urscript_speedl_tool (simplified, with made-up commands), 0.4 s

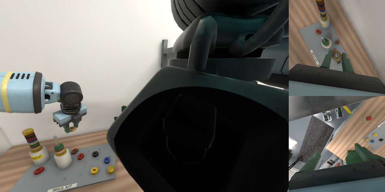R 56 149 88, 0 100 0, -93 0 36, 110. L -355 306 389, -36 91 19, 43 -1 90, 30. Base. Camera 523, 0 34 94, 100 0 0

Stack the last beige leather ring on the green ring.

right: speedl(in_tool([0.000, 0.000, 0.000, 0.00, 0.00, 0.00]), a=5)
right: rq_move(0)
left: speedl(in_tool([0.044, -0.107, 0.001, 0.12, 0.00, -0.28]), a=5)
left: rq_move(213)
set_base([0.000, 0.000, 0.000])
